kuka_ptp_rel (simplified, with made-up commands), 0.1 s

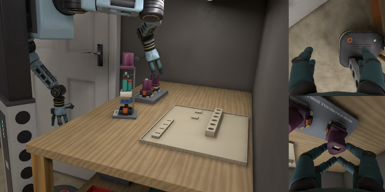R joints 88 38 -109 97 63 -71 12, 542 -188 973, 32 -17 -93, 55 83 4, 36, tips 19 -26 131, 19 27 131, -19 7 126, -19 -7 126. L joints -9 37 -56 78 -161 43 -41, 181 249 608, 0 0 -100, 0 -100 0, 112, tips 19 66 131, 19 -66 131, -19 -66 131, -19 66 131. Torso joints 813. Base. Camera -372 -1151 1224, 63 73 -27, 77 -64 5

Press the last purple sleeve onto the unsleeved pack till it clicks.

R: PTP_REL {A1 -0.03, A2 -0.37, A3 -0.02, A4 -0.43, A5 0.40, A6 -0.40, A7 -0.33}
R: GRIP(20.8)
